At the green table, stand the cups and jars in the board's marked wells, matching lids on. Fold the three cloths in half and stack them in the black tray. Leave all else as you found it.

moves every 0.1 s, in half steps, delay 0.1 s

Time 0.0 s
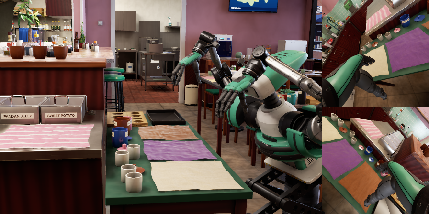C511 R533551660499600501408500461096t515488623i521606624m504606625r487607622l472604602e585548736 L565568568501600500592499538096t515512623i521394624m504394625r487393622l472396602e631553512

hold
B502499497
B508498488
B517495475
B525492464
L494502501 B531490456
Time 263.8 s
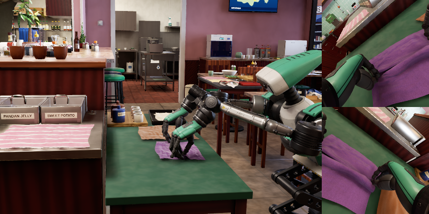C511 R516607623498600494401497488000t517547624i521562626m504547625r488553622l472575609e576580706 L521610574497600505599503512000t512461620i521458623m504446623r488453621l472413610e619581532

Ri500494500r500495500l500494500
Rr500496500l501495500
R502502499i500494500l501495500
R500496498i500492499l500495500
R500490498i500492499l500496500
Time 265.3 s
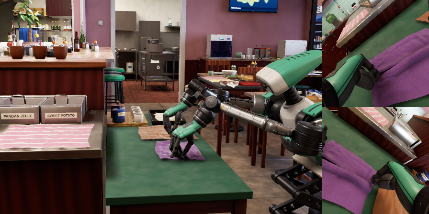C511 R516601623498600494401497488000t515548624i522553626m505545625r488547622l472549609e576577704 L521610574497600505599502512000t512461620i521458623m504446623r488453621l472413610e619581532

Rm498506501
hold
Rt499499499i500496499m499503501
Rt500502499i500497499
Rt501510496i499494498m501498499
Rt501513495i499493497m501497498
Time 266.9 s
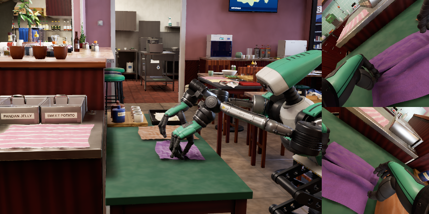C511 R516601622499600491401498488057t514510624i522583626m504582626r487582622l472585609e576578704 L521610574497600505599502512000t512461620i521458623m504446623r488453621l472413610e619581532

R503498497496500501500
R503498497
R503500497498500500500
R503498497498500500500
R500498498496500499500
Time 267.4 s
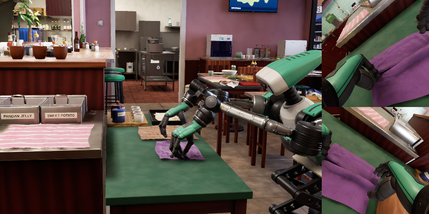C511 R517601621499599489401497488056t515511624i521582625m504582626r487582622l472585609e576579705 L521610574497600505599502512000t512461620i521458623m504446623r488453621l472413610e619581532

R500500498
R500502498
R502504499
R500504500
R500504502
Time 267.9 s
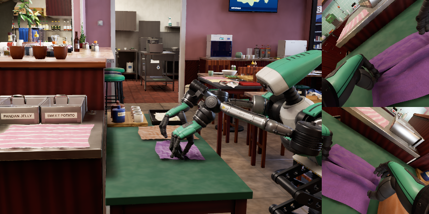C511 R517602620499599487401498488056t515511624i521582625m504582626r487583622l472585609e576579705 L521610574497600505599502512000t512461620i521458623m504446623r488453621l472413610e619581532

R500506502
R502510500
R500514500
R500514500
R500516500
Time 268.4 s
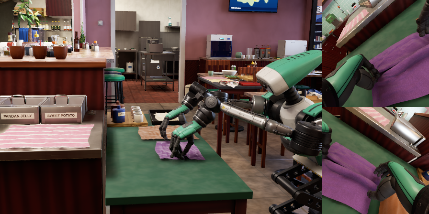C511 R517604620499599487401498488056t515511624i521582625m504582626r487583622l472585609e576580706 L521610574497600505599502512000t512461620i521458623m504446623r488453621l472413610e619581532

R500516498
R500516498
R502512499
R502510500
hold
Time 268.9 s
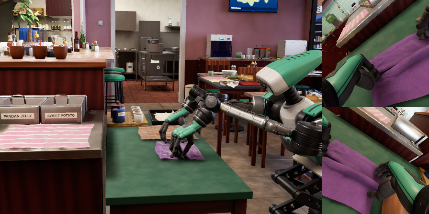C511 R517607620499599487401497488056t515511624i521582625m504582625r487583622l472585609e576582706 L521610574497600505599502512000t512461620i521458623m504446623r488453621l472413610e619581532

hold
Rm501500500r500501500 Lt506481492
Rt500494500i500506500m501507500r500506500l501503500 Lt506485494i499509495m500502499r499496501l500499500
Rt500489500i500511500m501514500r500512500l500511498 Lt504501501i501488503m500490502r498487502l501503500
Rt500481500i500514500m500522500r500516500l500514496 Lt504520504i502469504m500483502r498475501l501504500
Rt500476497i500517499m500528498r500520499l499515494 Lt503525504i501467502m500477502r500475501l501505500
Rt501478494i500513498m500528497 Lt501523503i500469500m500481501r501483500l500501499
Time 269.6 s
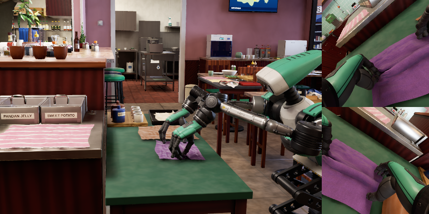C511 R518608620498599487401497488075t515502625i521593626m505591625r487593622l472595607e576583706 L521610574497600505599502512005t514464622i521448625m504438624r486441623l472415610e619581532

Rt501484494m500521497 Lt500516501i499477498m500486501r502494499l500499499
Rt500494498m499512498r500502500 Lt500514500i499485497m500494500r501494499l500501499
Rt500504502m499499501l500502499 Lt500513500m500499500
Rt500508504m499489503 Lt500512500
Rt500507503m500487503r500501500 Li500498501m500502500
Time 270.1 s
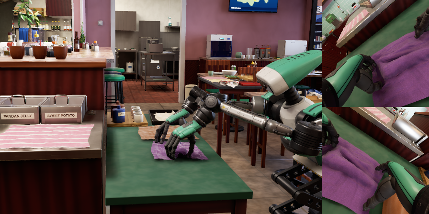C511 R517608620499599487401497488096t515481620i521602625m504620622r487607621l472603603e576583706 L521609574497600505599502513053t515484624i521415623m504418625r488422622l472418609e619581532

Rm500490502 Li500499502m501502500
Rm500491502 Lt500498501i500503502m500501500r500503500l500503500
Rm500491502 Lt501491500i500507501m500502500
Rm500491501r500499500 Lt501483498i500510500m500503499
Rm500491501 Lt501481497i500510500m500504499
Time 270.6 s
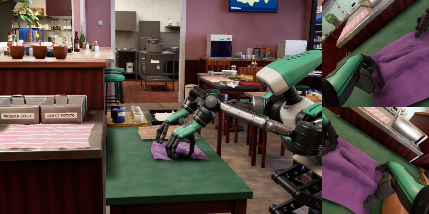C511 R517608620498599487401497488096t516488623i521602626m504610625r487608621l472605602e576583706 L521609574497600505599502512051t515485624i520417625m504419625r488422622l472421609e619581532

L498504500t501486498r500502500l501502500
Lt500496500m500504500r500504500l501504500
Rm500493502 Lt500502501r500506500l500505500
Lt499504501m500504500l500505500
Rm500493502 Lt499504501m500503500r500504500
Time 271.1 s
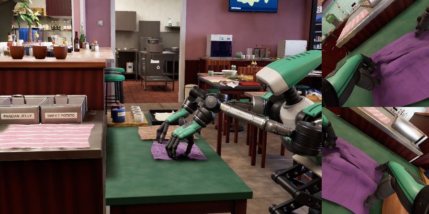C511 R517608620498599487401497488096t516488623i521602626m504607625r487607621l472605602e576583706 L521610574497600505599503512029t516469623i520427625m504424625r488427622l473425609e619581532

Lt499504501l500502500
Lt499504501
Lt499505501l500501500
R500498500501500496500m500493501 L500496500502500499500t499507502i501497501m500499501r500498500l500499501
R500490500501500494500e500486492 L498486500509500498500t499517502i501489501m500491501r500488501l500489501
R499486498502500492500 L496482499511500496500t500526502i500481501m500482501r500481501l500480499
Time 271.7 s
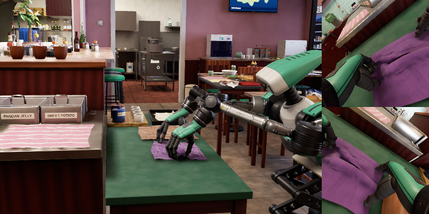C511 R517607620499599488401497488096t516488623i521602626m504604626r487607621l472605602e576582706 L521609574498600506599502513034t515474624i521426625m504425625r488430622l472428609e619581532

R499488498m499498500 L494486499t500525500i500480500m500481500r500477500l500479497
R498494500499500496500m500504499 L492494500503500497500i500487499r500483499l501487497
Rm500506499 L491498502m500494499
R498500501500500498500 L491498502500500498500l500497499
R500500500500500498500 L492498500500500498500
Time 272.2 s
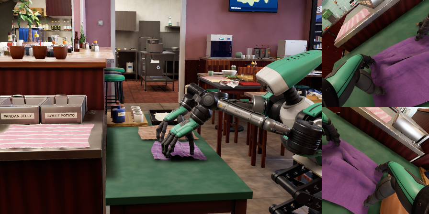C511 R516606620503599488401501488096t516488623i521602626m504605625r487607621l472605602e576580704 L519607574500599511599498513082t515502625i521404625m504404625r488404622l473405607e617580533

R500498500500500498500 L490498500
R500500502501500496500 L490500500499500498500
R498500501 L490500500499500498500
R498500500500500498500 L492500500500500498500
R498498500500498498500 L492498500500500498500
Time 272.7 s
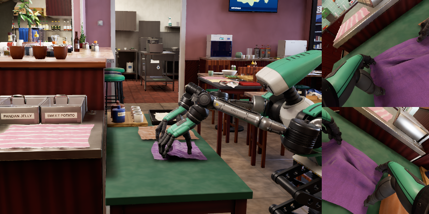C511 R516606620505599489401504488096t516488623i521602626m504606625r487607621l472605602e576580703 L517607574502599510599496513083t515502625i521404625m504404625r488404622l472404606e615580536

L492498500500500498500
R498500501500500498500 L492500500500500498500
R500506500 L496506501
R500508500 L500510500
R502508500 L502512499
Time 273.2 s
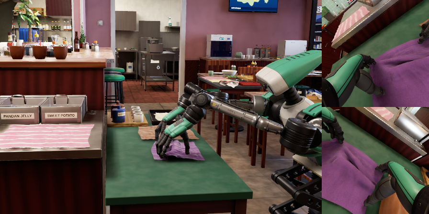C511 R516606620507599489401505487096t516488623i521602626m504606625r487607621l472605602e576580703 L515608574504599511599495512083t515502625i521404625m504404625r488404622l472404606e613580537

R498508500 L498508500
R494508499 L494504499
R490506500 L492502500
R488506499 L490502498
R488506499m500503500 L488502499
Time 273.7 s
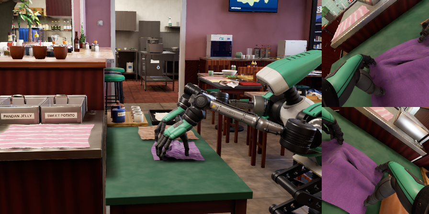C511 R515607620506599489401504488096t516488623i521602626m504603625r487607621l472605602e576581702 L514609574503599511599495513082t515502625i521404625m504405625r488404622l472404606e613580538

R488508499m500506500 L488502499
R486508499m500508500 L490502500m500498501
R486508499m500510500 L490502498m500497501
R486508499m500512499 L488502497
R486508499m499513499 L488502497
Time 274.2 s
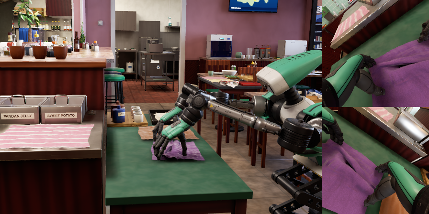C511 R513606620506599489401504487096t515488623i521602626m504601626r487607621l472605602e576580701 L512609573503599511599495512082t515502625i521404625m504406626r488404622l472404606e611580539

R484508498 L488502499m500496500
R484508498m499512498 L488502499
R486508499m499511498 L488502499
R485508501m499511498 L490502498
R485508501 L490502498
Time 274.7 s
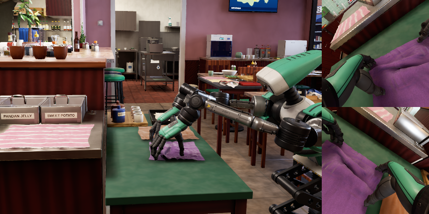C511 R510606619506599489401504487096t515488623i521602626m504607625r487607621l472605602e576580698 L510609573503599511599495512083t515502625i521404625m504404626r488404622l472404606e609580541

R485508501 L488502497
R486508499m500507499 L488502499m500498499
R486508499m500506499 L490502500
R486508499 L490502500
R487508501m499505499 L490502500
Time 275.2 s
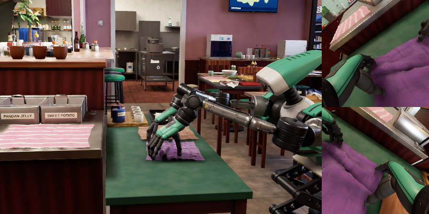C511 R507606619506599489401504487096t515488623i521602626m504609625r487607621l472605602e576580696 L507609573504599511599495513084t515502625i521404625m504403625r488404622l472404606e608580542

R485508501 L488502497
R485508501m499504499 L488502497
R486508499 L490502500m500500501
R488508499 L490502500
R488508499 L490502500
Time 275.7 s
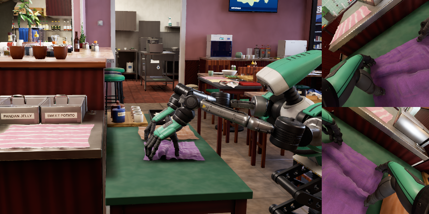C511 R504606619506599489401504487096t515488623i521602626m504607625r487607621l472605602e576580694 L505609572503599511599495513083t515502625i521404625m504404625r488404622l472404606e606580544

R485508501m500505499 L488502499m500499500
R485508501 L488502499
R485508501 L488502499m499498500
R486508499 L490502498
R486508499 L490502498
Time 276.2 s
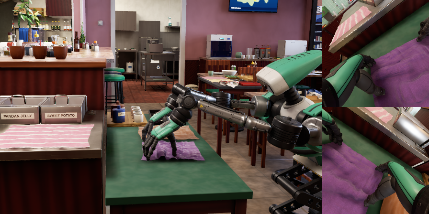C511 R502606619506599489401504487096t515488623i521602625m504606625r487607621l472605602e577579691 L503609572503599511599495513083t515502625i521404625m504405625r488404622l472404606e605580546

R488508499 L488502497
R487508501m499507500 L488502499m500498500
R485508501 L490502500
R485510501 L490502498
R486510499 L488502497
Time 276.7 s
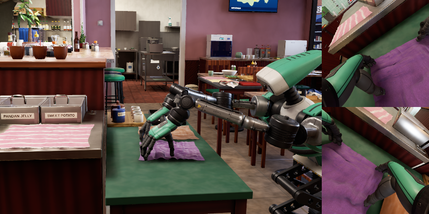C511 R499606618506599489401504487096t515488623i521602625m504605626r487607621l472605602e577579688 L501609572503599511599495513083t515502625i521404625m504404625r488404622l472404606e603580548

R486510499 L488502499
R487510501m499509499 L490502500
Rm500510498
hold
Lm501499500
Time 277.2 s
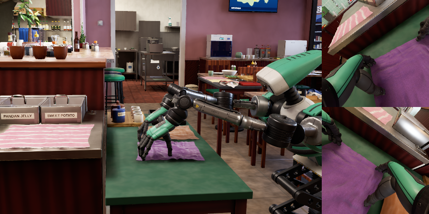C511 R497606618506599489401504487096t515488623i521602625m504605626r487607621l472605602e578578685 L499609572503599511599495513083t515502625i521404625m504403625r488404622l472404606e602579550

R498510501m499509498
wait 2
Lm499500500
L498504501
Lm500501500
Rm499506500
Rm499505500
hold
Rt500503501i500499500m500499500r500497500l500498501 L498502500t500499500i500501500m500502500r500501500l500501500
R498504501499500498500t500508501i500498500m500491500r500491500l500494503 L498498500t500496500i500503500m500501500r500506500l500504502e502490500
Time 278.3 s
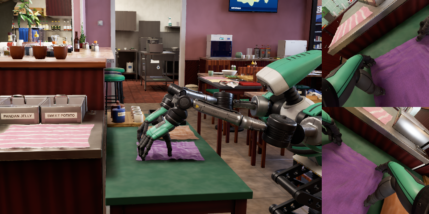C511 R497606618506599489401504487096t515488623i521602625m504608625r487606621l472605602e578578686 L499609572503599511599495513083t515502625i521404625m504404625r488404622l472404606e602580550

R498498501t500511501i500498500m500487500r500490500l500492504 L500492500500500500500t500499500i500501500r500501500l500499500
R502492500500500500500t500506501r500495500 L502488500500500502500m500501500l500497499
R506486499t499504500m500494501r500497500 L504486501
R515488499501504502500i500504498m500498500 L513490499499504504500
R523496499501508502500t500503500i500507498m500499500r500497500 L523498499499506504500
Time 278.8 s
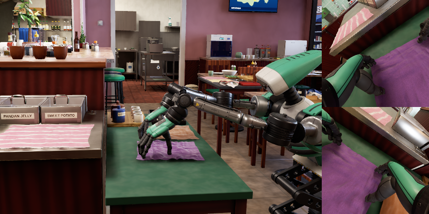C511 R497605618505599489401504487082t515498625i521595627m504596625r488597622l472596606e578578686 L499607572502599511599496512081t515501625i521405625m504405625r487405622l472404607e602578550

R530504497503508505500t500514501i500501500m500494500l501499501e495500530 L529504499499508504500
R530504497503508505500t500499500i501504498m500499500r500499500l501500500 L529502500497508503500
R529502499503508505500r500501500 L529502500497510503500
R530502497503508503500t500493499r500501500 L529504500497510503500
R530504497503508503500i500504498l499502499 L529504499499508504500
